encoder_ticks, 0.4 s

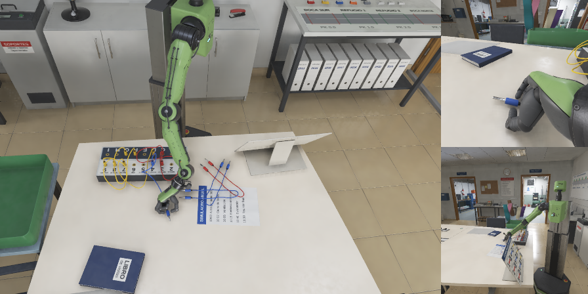R joints -3 45 40 -55 155, 210 -730 -3, 28 -46 -84, -86 -51 0, 14, tips 18 26 106, 17 67 108, 6 43 74, -10 40 68. Torso joints 767. Base. Camera 558 -1342 1358, -14 62 -77, 94 32 8
2019,2558,2499,1423,3812,14,18,26,106,17,67,108,6,43,74,-10,40,68,767,0,0,2048

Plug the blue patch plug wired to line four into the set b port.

1941,2577,2628,1338,3862,8,18,31,105,18,62,105,6,43,72,-10,41,65,767,0,0,2048
